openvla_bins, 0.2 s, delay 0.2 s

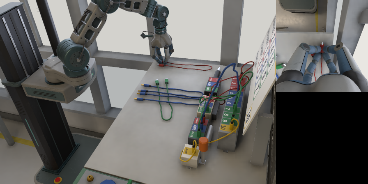R 131 -168 1485, 12 80 59, 91 -33 26, 14, tips 0 -17 156, 17 0 156, 0 16 156, -18 0 157. Base. Camera 1634, -12 -80 -59

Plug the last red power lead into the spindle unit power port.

114 126 134 128 130 129 22 128 128 128 128 128 128 128 128 128 128 128 128 128 128 128
